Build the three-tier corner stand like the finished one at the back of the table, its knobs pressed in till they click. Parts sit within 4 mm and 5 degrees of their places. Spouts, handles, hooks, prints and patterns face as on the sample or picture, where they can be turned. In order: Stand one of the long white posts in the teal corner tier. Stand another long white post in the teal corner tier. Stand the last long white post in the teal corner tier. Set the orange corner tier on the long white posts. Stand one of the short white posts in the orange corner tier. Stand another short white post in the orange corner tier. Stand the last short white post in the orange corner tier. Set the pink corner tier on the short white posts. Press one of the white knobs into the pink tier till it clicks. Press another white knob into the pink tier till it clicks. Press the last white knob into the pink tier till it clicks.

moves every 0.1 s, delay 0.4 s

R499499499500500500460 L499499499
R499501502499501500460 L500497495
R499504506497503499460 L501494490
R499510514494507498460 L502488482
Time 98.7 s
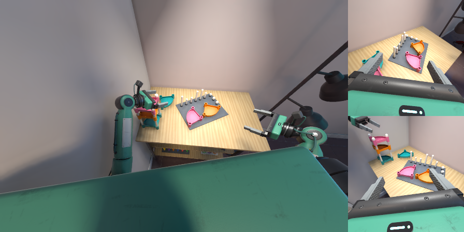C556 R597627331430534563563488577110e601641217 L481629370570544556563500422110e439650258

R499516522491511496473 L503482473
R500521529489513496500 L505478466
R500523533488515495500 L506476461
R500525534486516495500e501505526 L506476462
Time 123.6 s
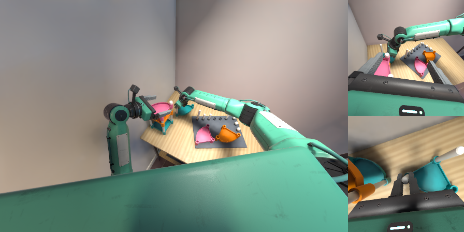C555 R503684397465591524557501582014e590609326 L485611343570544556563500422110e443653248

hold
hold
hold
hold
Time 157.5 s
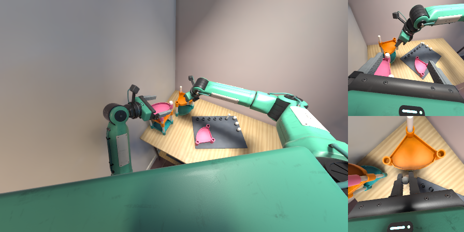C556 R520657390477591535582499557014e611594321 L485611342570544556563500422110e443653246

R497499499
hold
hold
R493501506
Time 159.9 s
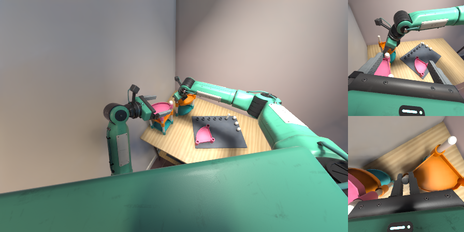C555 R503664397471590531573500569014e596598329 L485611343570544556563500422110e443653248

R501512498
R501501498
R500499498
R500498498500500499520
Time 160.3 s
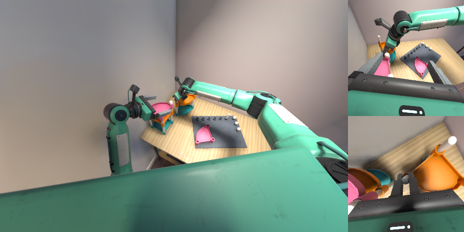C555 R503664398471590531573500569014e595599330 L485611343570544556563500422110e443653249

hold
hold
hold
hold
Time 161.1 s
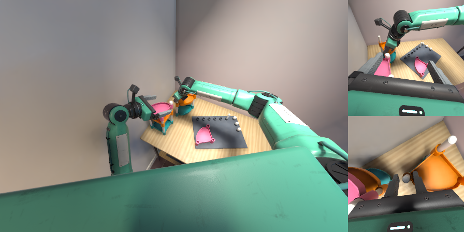C556 R503663395472591531573499569034e596598328 L485611342570544556563500422110e443653246

R502478498
R506478496500501500500e508488502
R515484492500503500500
R525493489500507501500
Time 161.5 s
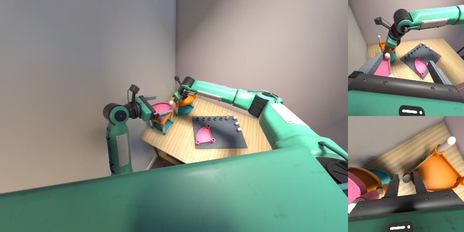C556 R503661395472591531573499569034e596597328 L485611342570544556563500422110e443653246

R536503486500511501500
R544509484500513500500
R548513484500514500500
R550515487500515500500
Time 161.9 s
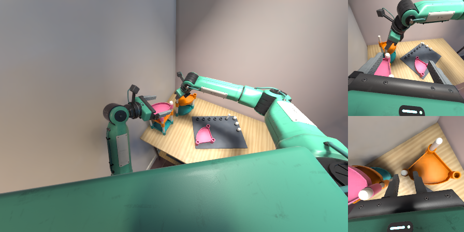C556 R507654393473591531574499567034e601593328 L485611342570544556563500422110e443653246

R550516489500516500500
R549516490500516500500
R549516491500515500500e525496478
R550517493500515500500e523495479
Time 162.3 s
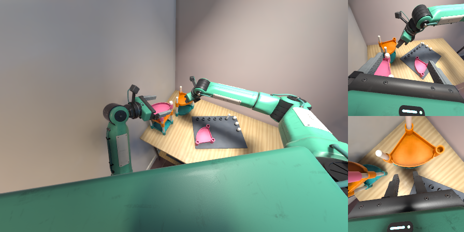C556 R524657388478591536585500553034e615594319 L485611342570544556563500422110e443653246

R551517494500515500500e520496480
R551517495500516500500
R551517497501516500500
R550517498501515500500
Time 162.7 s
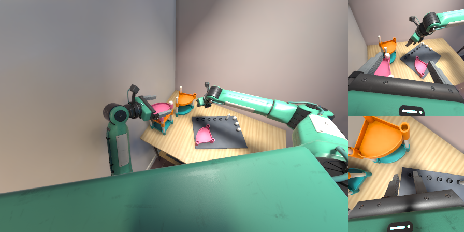C556 R549666384488591540596500528034e627594308 L485611342570544556563500422110e443653246

R550516500500515500500
R551517501500515500500
R550517502500515500500e507497491
R549517502501515500500e504498495
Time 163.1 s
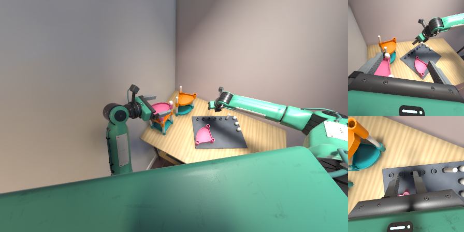C556 R571674382497591542600500505034e635592299 L485611342570544556563500422110e443653246

R546515502501514499500
R541514501500512499500
R530509501500509500500
R519506501500505500500
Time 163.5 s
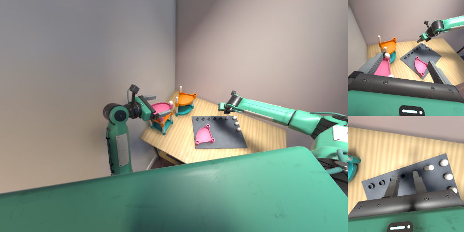C556 R593682383507591542598501483034e640591293 L485611342570544556563500422110e442653247

R508502500500502500500
hold
R499498498
hold
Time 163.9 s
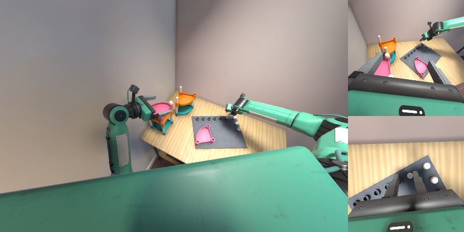C556 R608687384513591540595501468034e641591291 L485611342570544556563500422110e442653246

hold
hold
R499507500501501499500
R500516500
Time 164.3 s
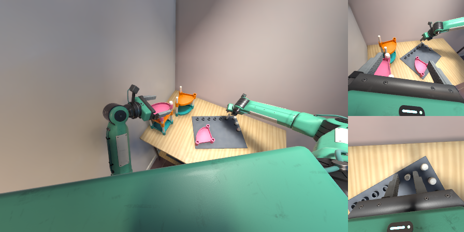C556 R610688384514591540594501466034e641591291 L485611342570544556563500422110e442653246

R500522499
R500523499
R499520499
R499513499
R499506499
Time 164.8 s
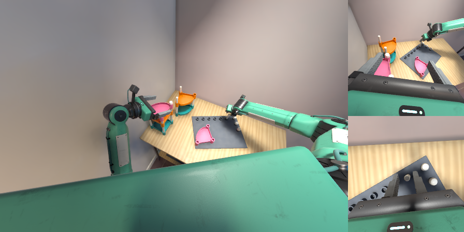C556 R610692385515590540594500465034e640593291 L485611342570544556563500422110e442653246

hold
hold
R499499498500500500466
hold
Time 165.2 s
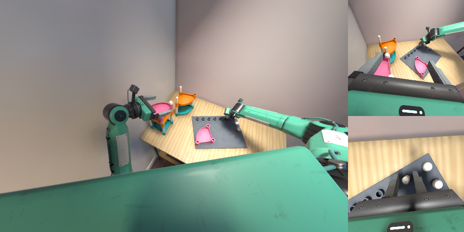C556 R611701385515590540594500465034e636598292 L485611342570544556563500422110e442653246

hold
R500498499
hold
hold
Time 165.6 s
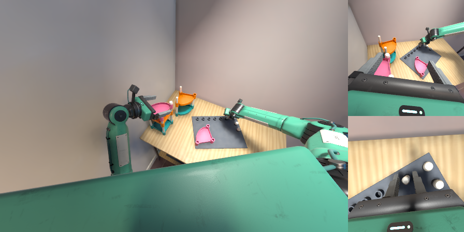C556 R611701385515590540594500465021e636599292 L485611342570544556563500422110e442653246

hold
R499491499
R499482499
R497473500
R494468500
R486465504500498499500e505486503
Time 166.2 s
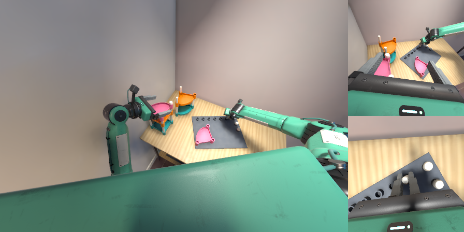C556 R611701385515590540594500465014e636599292 L485611342570544556563500422110e442653246

R476467508500495500500e500489509
R465469513500493500500
R458470515500492500500
R454471516500491500500
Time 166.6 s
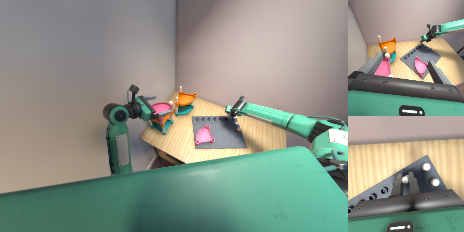C556 R610691385515590540594500465014e639594291 L485611342570544556563500422110e442653246

R452472516500490500500
R452473517500490500500
R451474518500491500500
R451475518500491500500e476500528
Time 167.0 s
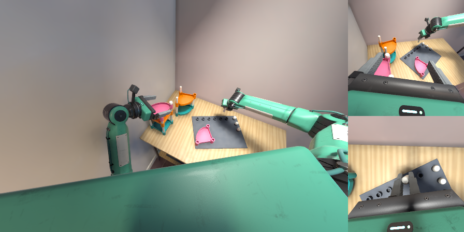C556 R596678390511590542597500474014e638591296 L485611342570544556563500422110e442653246

R450476517500491500500
R450478518500491500500
R450480517500491500500
R453484516500491500500
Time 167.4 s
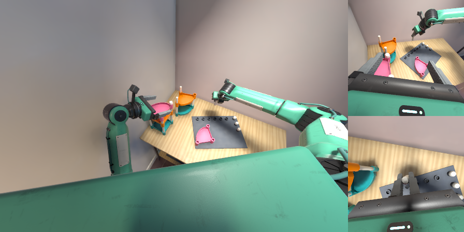C556 R576667398505590543599500489014e631592305 L485611342570544556563500422110e443653246

R457488515500492500500
R467493511500495500500
R479497506501497500500
R490499502501498500500
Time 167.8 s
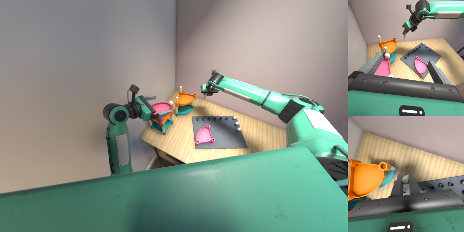C556 R555657406499591542600500503014e619592316 L485611342570544556563500422110e443653246

hold
hold
hold
R498501508
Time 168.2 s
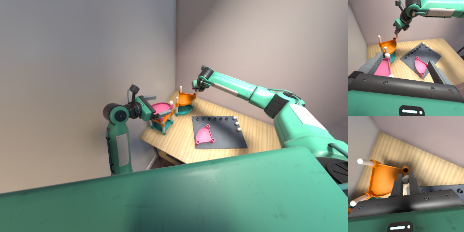C556 R541655411495591542599500511014e610593323 L485611342570544556563500422110e443653246

R497503516
R497504513
R499505504
R500507498
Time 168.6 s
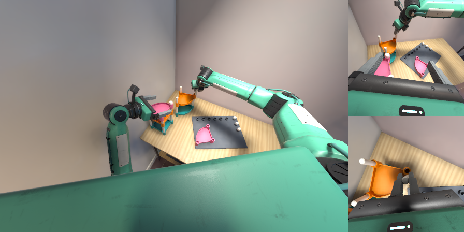C556 R540655412495590542599500512014e609593323 L485611342570544556563500422110e443653246

R501509497
R500510498
R500511499
R500514498
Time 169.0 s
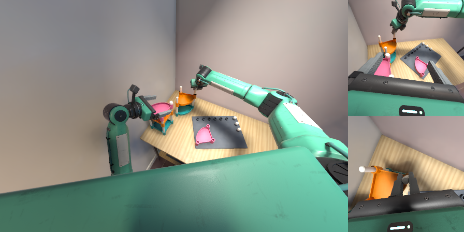C556 R540657417495590542599500512014e605594325 L485611342570544556563500422110e443653246

R500517498
R501519499
R501518499
R501516498499500499500
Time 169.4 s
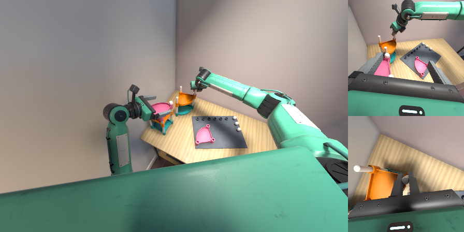C556 R540661417495590543599500512014e605595325 L485611342570544556563500422110e443653246

hold
hold
hold
R500507498
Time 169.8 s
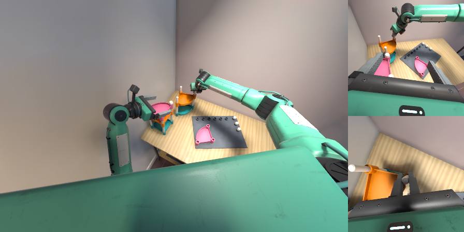C555 R540664418494590543599500512014e604597325 L485611342570544556563500422110e443653247

R500500498
R500499498
R500498497499500500520
hold
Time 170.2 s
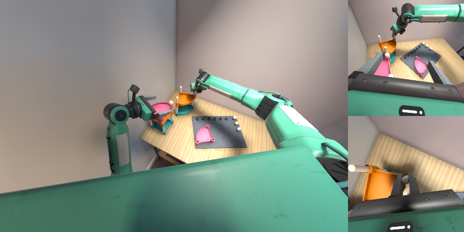C555 R540664418495590544599500512014e604597326 L485611343570544556563500422110e443653248

hold
hold
hold
hold
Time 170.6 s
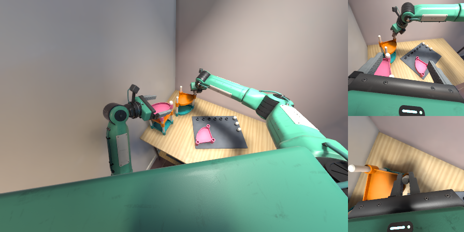C556 R540664416495591542599500512025e604596324 L485611342570544556563500422110e443653246

R499491499
R499484498
R500478496e504489503
R501478491500502499500
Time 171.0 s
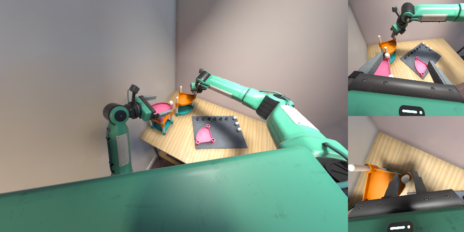C556 R540664416495591542599500512034e604596324 L485611342570544556563500422110e443653246

R503485482500507500500
R505498470500513500492
R508510459500519500500
R509516452499524500500
